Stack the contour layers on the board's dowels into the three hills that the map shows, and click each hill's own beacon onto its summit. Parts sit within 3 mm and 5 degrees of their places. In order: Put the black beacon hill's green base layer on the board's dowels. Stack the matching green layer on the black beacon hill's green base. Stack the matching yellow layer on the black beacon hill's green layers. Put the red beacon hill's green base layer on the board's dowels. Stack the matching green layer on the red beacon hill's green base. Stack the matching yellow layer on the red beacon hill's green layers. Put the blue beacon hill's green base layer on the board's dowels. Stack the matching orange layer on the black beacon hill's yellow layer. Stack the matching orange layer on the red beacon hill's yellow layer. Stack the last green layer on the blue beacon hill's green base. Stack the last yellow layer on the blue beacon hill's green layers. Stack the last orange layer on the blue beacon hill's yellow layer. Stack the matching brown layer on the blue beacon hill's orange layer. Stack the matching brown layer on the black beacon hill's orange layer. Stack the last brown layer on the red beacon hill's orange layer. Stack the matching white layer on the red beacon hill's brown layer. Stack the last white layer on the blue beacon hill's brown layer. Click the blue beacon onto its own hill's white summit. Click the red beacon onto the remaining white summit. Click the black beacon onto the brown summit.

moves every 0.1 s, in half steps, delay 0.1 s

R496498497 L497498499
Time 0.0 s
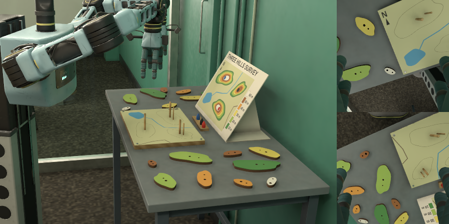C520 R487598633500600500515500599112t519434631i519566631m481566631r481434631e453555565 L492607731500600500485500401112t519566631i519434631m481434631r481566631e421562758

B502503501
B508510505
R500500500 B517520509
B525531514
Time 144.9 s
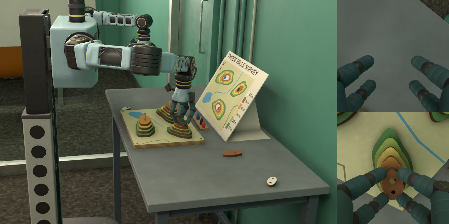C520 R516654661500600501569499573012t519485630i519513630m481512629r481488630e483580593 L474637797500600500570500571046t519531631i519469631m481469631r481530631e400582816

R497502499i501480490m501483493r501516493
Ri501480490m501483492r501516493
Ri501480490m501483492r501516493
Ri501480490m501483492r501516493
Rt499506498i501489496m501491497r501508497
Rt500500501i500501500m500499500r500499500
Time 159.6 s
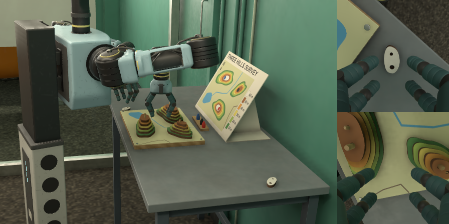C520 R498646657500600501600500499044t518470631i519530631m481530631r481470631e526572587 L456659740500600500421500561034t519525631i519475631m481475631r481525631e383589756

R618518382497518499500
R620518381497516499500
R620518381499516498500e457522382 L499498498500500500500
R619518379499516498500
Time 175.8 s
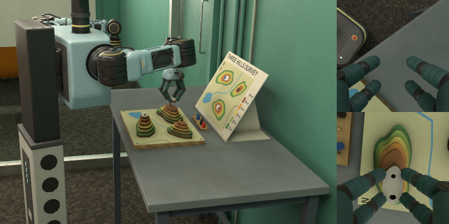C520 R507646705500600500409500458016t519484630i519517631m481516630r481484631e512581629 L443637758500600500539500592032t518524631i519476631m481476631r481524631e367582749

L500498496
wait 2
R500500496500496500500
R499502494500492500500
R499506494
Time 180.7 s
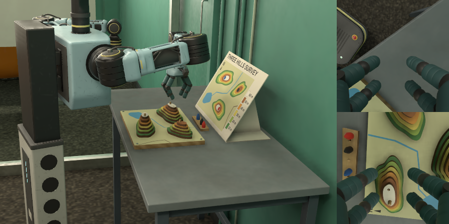C520 R512636685501600501407501464036t519474631i519526631m481526631r481474631e522574609 L443637758500600500539500592032t518524631i519476631m481476631r481524631e367583749

R536502335496524502500e516498344
R535500333496524502500e502504338
R537502332496526502500e485506338 L499498498
R537502332496526502500
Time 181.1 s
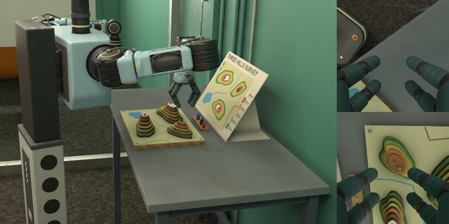C520 R518636659501600501403501477036t519474631i519526631m481526631r481474631e526573583 L443637758500600500539500592032t518524631i519476631m481476631r481524631e367583749

R538500334498526501500
R536502335496524502500
R536500335498524501500
R536502335496524502500
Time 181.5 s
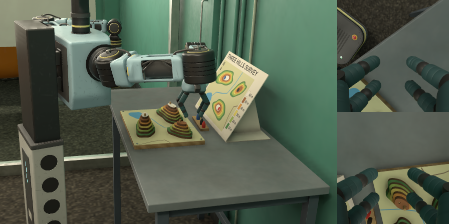C520 R525636633500600501400500491036t519474631i519526631m481526631r481474631e519576556 L443637758500600500539500592032t518524631i519476631m481476631r481524631e367583749

R536502335498526501500
R536502335496526500500
R537500337497526499500
R534500348496522500500
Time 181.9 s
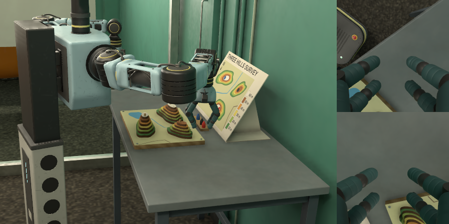C520 R531636607500600501400500505036t519474631i519526631m481526631r481474631e503582534 L443637758500600500539500592032t518524631i519476631m481476631r481524631e367583749

R530502366496520502500
R519502401498514501500
R511502435497510499500
R505500468
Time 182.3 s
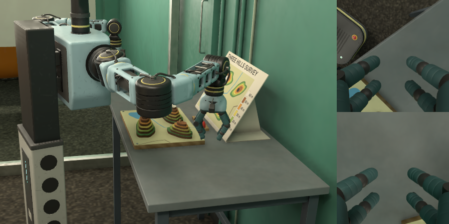C520 R536636585500600501401499517036t519474631i519526631m481526631r481474631e489587524 L443637758500600500539500592032t518524631i519476631m481476631r481524631e367583749

R501500486497502499500
hold
hold
hold
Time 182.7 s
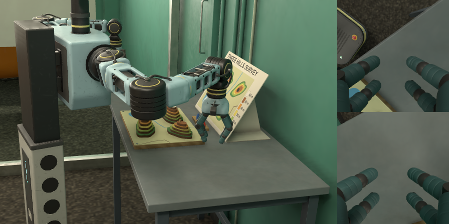C520 R537637581500600500402500519036t519474631i519526631m481526631r481474631e486588523 L443637758500600500539500592032t518524631i519476631m481476631r481524631e367583749

L504500495500494500500t500495500i500504500m500504500r500495500
L515502490500486500500t500495498i500506498m500507498r500493498
L542508477500466500500t500496500i500504500m500504500r500496500
L570514462500446500500t500495499i500507498m500508498r500492498
L601520448500424500500t500501501i500499501m500500501r500501501
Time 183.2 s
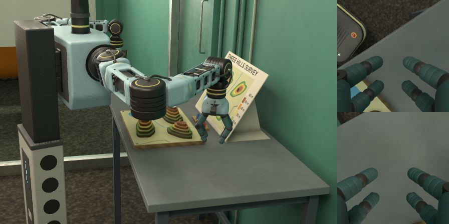C520 R537637581500600500402500519036t519474631i519526631m481526630r481474631e486588523 L446637756500600500533500595023t518520630i519481630m481481630r481519630e370583750

L621522437500408500500t500501501i500499501r500501501
L631524432499398498500t500502500m500497501
L637524429499394498500r500501500e649528524
Re501508502 L636524427499394498500e651524510
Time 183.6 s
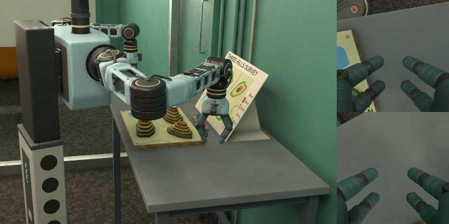C520 R537637581500600500402500519036t519474631i519526631m481526631r481474631e486588523 L464641748499600500487500599023t518520631i519481631m481481631r481519631e389588758

L636524427501394497500
L636524427501394497500
L638524428501394497500
L638524428501394497500
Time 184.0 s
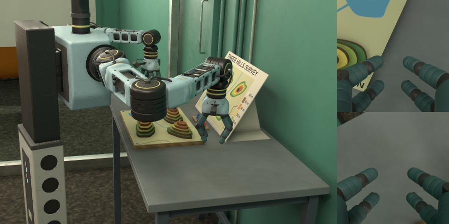C520 R537637580500600500402500519036t519474631i519526631m481526631r481474631e486589523 L486645736499600500433499574023t518520631i519481631m481481631r481519631e413592758

L637524429501394497500
L637524429501392497500
L635522430501394497500e627512416
L631524432501398497500e621508403
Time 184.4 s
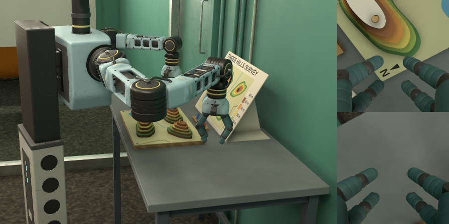C520 R537637580500600500402500519036t519474631i519526631m481526631r481474631e486589523 L509649725498600500403498524023t518520631i519481631m481481631r481519631e437596749

L621522437503406496500e609500398
L594522452503424496500
L566520467502446495500
L536514483502468495500
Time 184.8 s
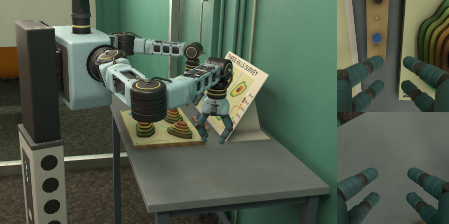C520 R537637580500600500402500519036t519474631i519526631m481526631r481474631e486589523 L529653714498600500404498471023t518520631i519481631m481481631r481519631e456597733

L515510494
L504504500
hold
hold
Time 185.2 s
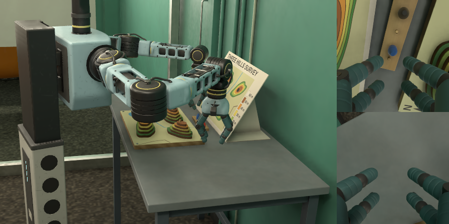C520 R537637580500600500402500519036t519474631i519526631m481526630r481474631e486589523 L534655711500600500409500458023t518520631i519481631m481481631r481519631e459597728

hold
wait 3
L495498503
L494498506
hold
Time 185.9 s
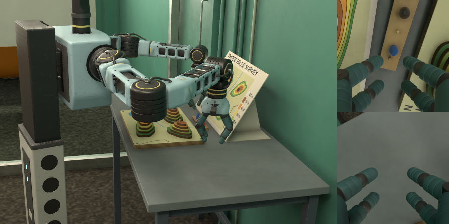C520 R537637580500600500402500519036t519474631i519526631m481526631r481474631e486589523 L534655712500600500409500458023t518520631i519481631m481481631r481519631e459597728

hold
hold
L497514499
L497530499
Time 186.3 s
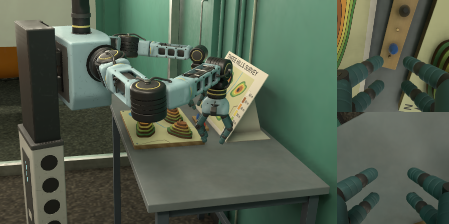C520 R537637580500600500402500519036t519474631i519526631m481526631r481474631e486589523 L534655712500600500409500458023t518520631i519481631m481481631r481519631e459597729

L496544497
L497550499
L497544499
L498534501500500500500
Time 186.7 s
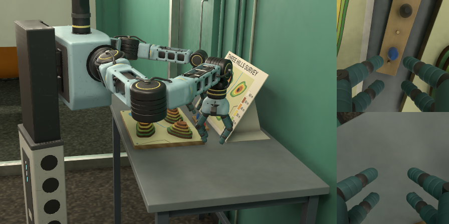C520 R537637580500600500402500519036t519474631i519526631m481526630r481474631e486589523 L534661712500600500409500458023t518520631i519481631m481481631r481519631e459600728

L497520499
hold
hold
L496500502
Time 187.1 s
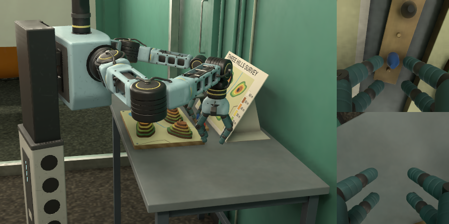C520 R537637580500600500402500519036t519474631i519526631m481526631r481474631e486589523 L534666712500600500409500458023t518520631i519481631m481481631r481519631e459602727

hold
hold
Lt500496500i500505500m500505500r500495500
hold
Lt500496500i500505500m500505500
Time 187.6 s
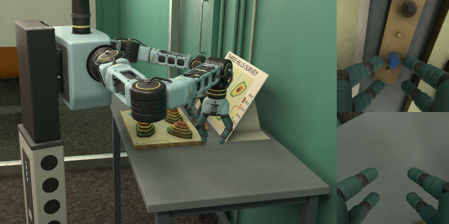C520 R537637580500600500402500519036t519474631i519526631m481526631r481474631e486589523 L534666712500600500409500458022t518519631i519481631m481481631r481519631e459602727

Lt500496500i500505500m500506500r500495500
Lt500496500i500505500m500505500r500495500
Lt500501500i500501500m500505500r500495500
Li500500499m500506500r500495500
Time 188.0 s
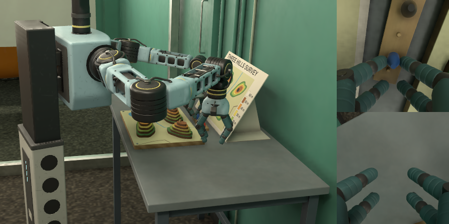C520 R537637580500600500402500519036t519474631i519526631m481526631r481474631e486589523 L534666712500600500409500458013t518515631i519486632m481488631r481512631e459602727

Lm500505500r500495500
L497498499m500505500r500495500
Lt500496499i500508498m500507497r500494498
Lt500485494i500523489m500522487r500479488
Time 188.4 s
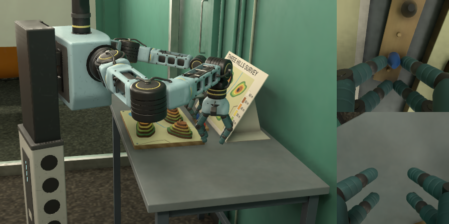C520 R537637580500600500402500519036t519474631i519526631m481526630r481474631e486589523 L534666712500600500409500458015t518517631i519486631m481493632r481507631e459602727

Lt500476488i500535478m500533475r500467476
Lt500473485i500537473m500536470r500464471
Li500537474m500535471r500465472
L496494502t501475487m500535472
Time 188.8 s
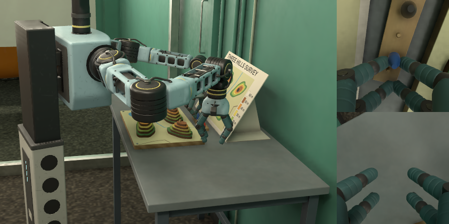C520 R537637580500600500402500519036t519474631i519526631m481526631r481474631e486589523 L534666712500600500409500458009t518514630i519489630m481496630r481505630e459602727

L496482502
L496458502
L496426500
L484404500
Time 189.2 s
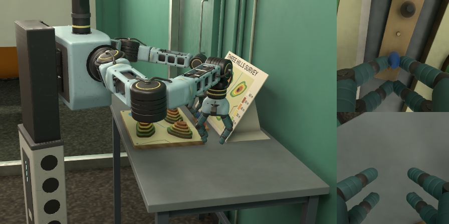C520 R537637580500600500402500519036t519474631i519526631m481526631r481474631e486589523 L534663712500600500409500458009t519514630i519489630m481496630r481505630e459601727

L462392502e477458542
L429408504e453468564
L392434506e428482582
L369468505e411500584
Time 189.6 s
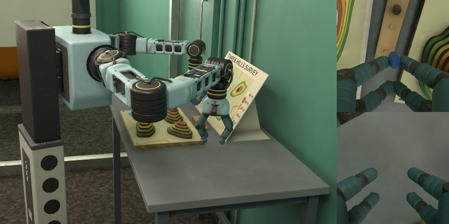C520 R537637580500600500402500519036t519474631i519526631m481526631r481474631e486589523 L530648712501600500409501458009t519514630i519489630m481496630r481505630e455595734

L363492503e407504577
L383506502e419510557
L417510502
L451508501
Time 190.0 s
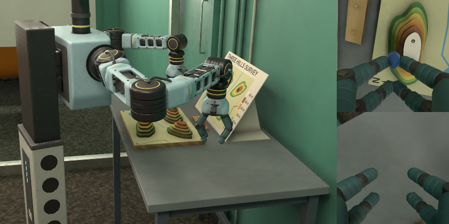C520 R537637580500600500402500519036t519474631i519526631m481526631r481474631e486589523 L509644712502600501409502458009t519514630i519489630m481496630r481505630e441595747

hold
hold
hold
Lt499476487i501537473
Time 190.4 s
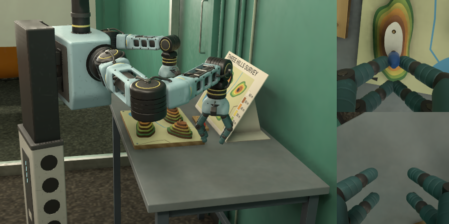C520 R537637580500600500402500519036t519474631i519526631m481526631r481474631e486589523 L504645713500600500409500458009t519514630i519489630m481496630r481505630e437596749

hold
hold
L496502502
L497504504
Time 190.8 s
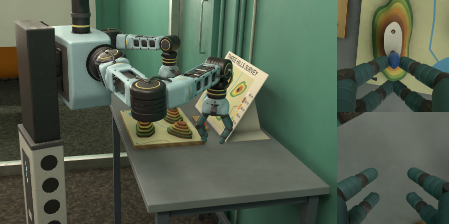C520 R537637580500600500402500519036t519474631i519526631m481526631r481474631e486589523 L504645713500600500409500458009t518514630i519489630m481496630r481505630e437596749

L497506504
L499508503
L498508501
L498510501
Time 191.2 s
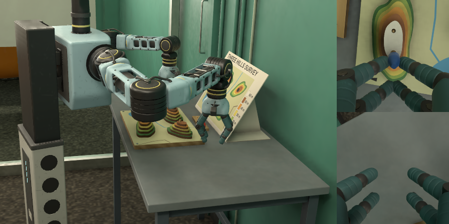C520 R537637580500600500402500519036t519474631i519526631m481526630r481474631e486589523 L504646713500600500409500458009t518514630i519489630m481496630r481505630e436597749

L498510501
L498510501
hold
hold
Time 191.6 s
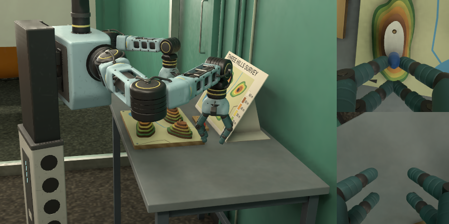C520 R537637580500600500402500519036t519474631i519526631m481526631r481474631e486589523 L504648713500600500409500458009t518514630i519489630m481496630r481505630e436597749

hold
hold
L496506502
L496510502
L496516502
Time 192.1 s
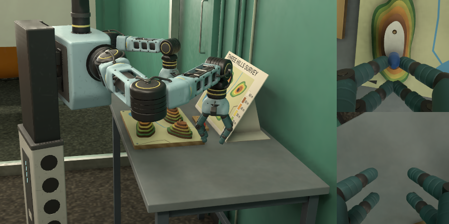C520 R537637580500600500402500519036t519474631i519526631m481526631r481474631e486589523 L504649713500600500409500458009t518514630i519489630m481496630r481505630e436598749

L497516499
L496518500
L498520501
L498522501
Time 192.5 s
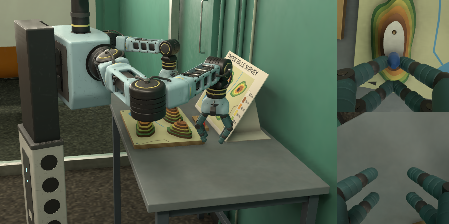C520 R537637580500600500402500519036t519474631i519526631m481526631r481474631e486588523 L504650713500600500409500458008t518513629i519489630m481496630r481505630e436598749

hold
L496520502
hold
hold
L496512502
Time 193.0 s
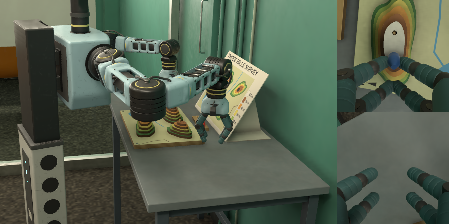C520 R537637580500600500402500519036t519474631i519526631m481526631r481474631e486588523 L504650713501600499409500458008t518513629i519489630m481496630r481505630e436599749

L496506502
L496502502
L496496502
L496494502
L496492502
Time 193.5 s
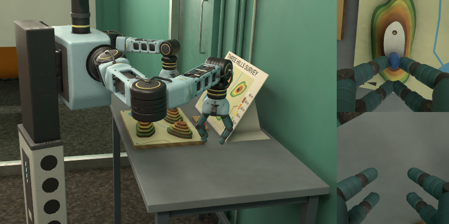C520 R537637580500600500402500519036t519474631i519526631m481526630r481474631e486589523 L504650713500600499409500458008t518513629i519489630m481496630r481505630e436599749

hold
hold
R497498506500504500500t500504500i500495500m500496500r500505500 Lt500481491i500529483m500528481r500472481
R498502517500512500500 L496496500t500493498i500511496m500510495r500490495
R498506542500532500500t500504500i500495500 Lt500501500i500499500m500499500r500501500
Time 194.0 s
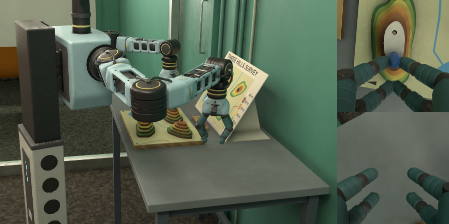C520 R537637580500600500402500519035t519475631i519525631m481526631r481474631e486589523 L504650713500600500409500458009t518514629i519489630m481496630r481505630e436598749

R499512566500554500500t500504500i500496500m500496500r500504500 L496494502t500503500i500497500m500497500r500503500
R500516593500576500500t500501500m500499500r500502500 L498486501t500505500i500496499m500495500r500505500
R501520611500590500500t500506498i500490497m500491498r500510497 L498472501t500509500i500493499m500487500r500512500
R500520623500598500500t500501500i500497499m500498500r500503499 L495448503t500506501i500494500m500487500r500512500
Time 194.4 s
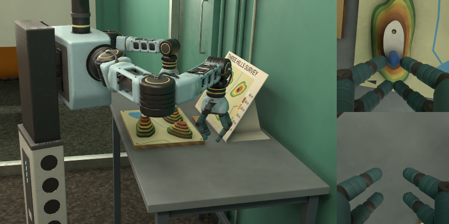C520 R537638589500600500410500543024t519479631i519520631m481521630r481479631e493586527 L504649713500600500409500458016t518517630i519485631m481492631r481509630e436598749

R500522627502602499500t500507499i500490497m500490498r500510497 L486430508t500501501
R501520629502602499500t500498501i500504501m500502501r500496501e589470593 L465436523m500495500r500505500
R501520629502604499500i500505502r500496502 L439456542e440476532
R501520629502604499500 L407478568
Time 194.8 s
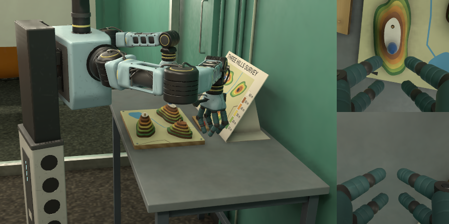C520 R538642609499600499446500584013t519484630i519513629m481515629r481486629e509582539 L502639714500600500409500458026t518521631i519479630m481480631r481520631e435595750

R501520629501604497500 L384490585
R501520629501604497500 L369498595
R501520629503602496500r500499500 L364500598
R501522629504602498500 L361500597
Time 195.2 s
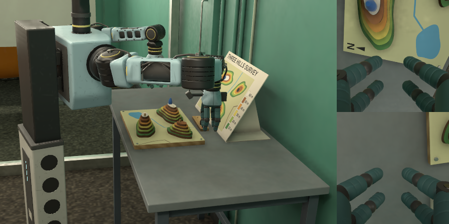C520 R539646630499600499501502600022t519480631i519519631m481519631r481481631e520578557 L486637726501600500409501458025t518521631i519479630m481480631r481521631e416592757

R501522629504602498500 L363500596
R503522628504604498500e521504627 L363500596
R503522628504604498500 L365500595
R504520625501604497500 L373500589
